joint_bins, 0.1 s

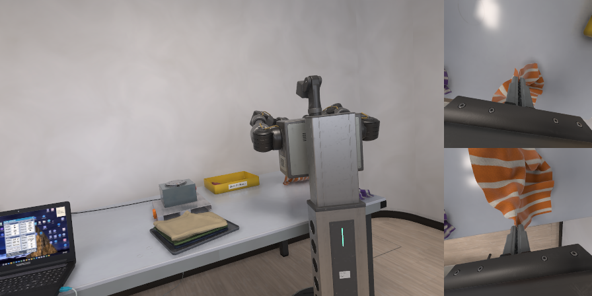R joints 105 6 -120 58 -73 28 28, 652 -153 171, -1 2 -100, 92 40 0, 2. L joints 106 -2 -113 72 -71 22 95, 580 24 171, 1 -2 -100, 94 34 0, 3. Torso joints 705. Base. Camera -1222 456 545, 99 1 -12, 0 -99 -11

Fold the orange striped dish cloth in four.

134 126 126 134 129 130 140 0 136 132 122 135 133 134 125 13 128 128 128 128
